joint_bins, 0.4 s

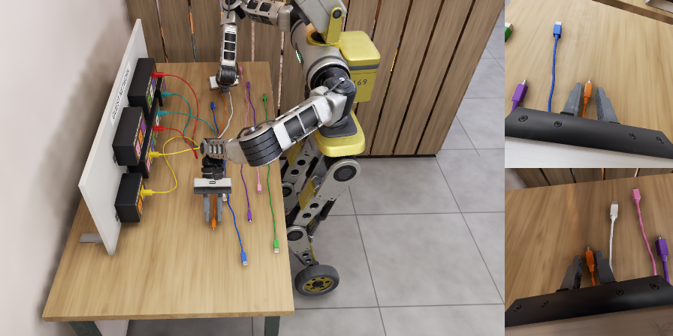R joints 87 46 -123 120 -126 104 -17, 350 -330 26, 11 -70 -71, -99 -16 0, 26. L joints 95 40 -130 104 -118 93 -24, 420 348 26, 7 70 -71, 99 -10 0, 26. Torso joints 440. Base. Camera 403 1137 1039, -9 -69 -72, -99 13 0

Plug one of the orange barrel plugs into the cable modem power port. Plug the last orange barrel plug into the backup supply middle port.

128 127 122 125 127 123 129 60 119 130 135 124 122 130 126 60 128 128 128 128
